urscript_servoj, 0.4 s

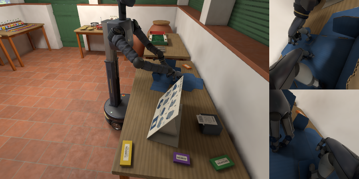R joints 58 26 -84 63 99 -19 -37, 646 -43 20, 19 24 -95, 59 75 30, 28, tips 16 17 107, 16 77 107, 7 43 74, -10 40 66, -21 39 59. L joints 32 25 -58 100 24 -62 27, 500 28 16, 0 0 -100, -84 55 -1, 87, tips 15 3 125, 21 -99 126, 4 -100 124, -12 -104 122, -28 -103 103. Torso joints 748. Base. Camera 665 -1380 780, -28 77 -57, 94 34 0
servoj([1.0100, 0.4455, -1.4703, 1.1014, 1.7248, -0.3249, -0.6479]) # right
rq_move(180) # right
set_thumb([0.016, 0.017, 0.107]) # right
set_index([0.016, 0.077, 0.107]) # right
set_middle([0.007, 0.043, 0.074]) # right
set_ring([-0.010, 0.040, 0.066]) # right
set_little([-0.021, 0.039, 0.059]) # right
servoj([0.5561, 0.4400, -1.0183, 1.7400, 0.4245, -1.0755, 0.4634]) # left
rq_move(23) # left
set_thumb([0.015, 0.003, 0.125]) # left
set_index([0.021, -0.099, 0.126]) # left
set_middle([0.004, -0.100, 0.124]) # left
set_ring([-0.012, -0.104, 0.122]) # left
set_little([-0.028, -0.103, 0.103]) # left
set_torso([0.748])
set_base([0.000, 0.000, 0.0000])

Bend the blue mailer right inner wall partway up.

servoj([1.0433, 0.5939, -1.4273, 1.2291, 1.7760, -0.3939, -0.6770]) # right
rq_move(179) # right
set_index([0.016, 0.076, 0.108]) # right
set_ring([-0.010, 0.040, 0.065]) # right
set_little([-0.021, 0.040, 0.059]) # right
servoj([0.5474, 0.4426, -1.0239, 1.7184, 0.4287, -1.0560, 0.4543]) # left
rq_move(1) # left
set_thumb([0.015, 0.008, 0.124]) # left
set_index([0.021, -0.102, 0.125]) # left
set_middle([0.004, -0.103, 0.125]) # left
set_torso([0.746])
